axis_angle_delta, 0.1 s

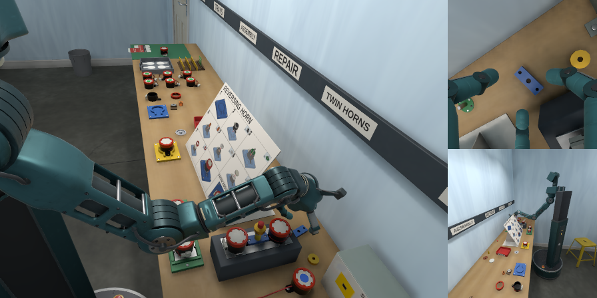R 490 453 80, 24 27 -93, -25 -91 -33, 65, tips 0 -41 152, 36 21 152, -35 20 152. Base. Camera 484 -122 685, -33 72 -60, 88 47 8

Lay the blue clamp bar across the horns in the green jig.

position: 0.1 0.1 -0.2; rotation: -0.92 0.19 -0.35 5.8; gripper: 5.7; thumb: 0.0 0.7 0.0; index: -0.7 -0.3 0.0; middle: 0.6 -0.4 0.0
base: 0.0 0.0 0.0
